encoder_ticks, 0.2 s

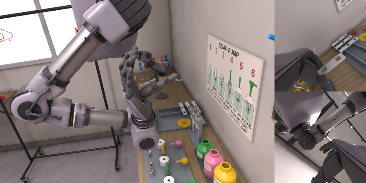R joints -60 -4 128 7 109 -10, 70 -301 593, 60 -28 75, -75 12 65, 96, tips 15 -12 123, 26 105 124, 5 106 125, -16 106 122, -40 102 103. L joints -19 47 90 63 -37 -26, 368 514 165, -1 1 -100, -96 28 1, 17, tips 14 -30 124, 22 -62 125, 5 -62 125, -12 -43 55, -28 -40 51. Torso joints 706. Base. Camera -64 -724 747, 18 88 -44, 96 -26 -14
1366,2006,3509,2130,3292,1932,96,15,-12,123,26,105,124,5,106,125,-16,106,122,-40,102,103,1833,2583,3074,2762,1628,1752,17,14,-30,124,22,-62,125,5,-62,125,-12,-43,55,-28,-40,51,706,0,0,2048

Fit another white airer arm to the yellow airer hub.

1366,2005,3508,2130,3292,1932,96,15,-12,123,26,105,124,5,106,125,-16,106,122,-40,102,103,1832,2585,3076,2762,1628,1755,2,15,-36,123,22,-59,124,5,-59,124,-12,-42,56,-27,-39,51,706,0,0,2048
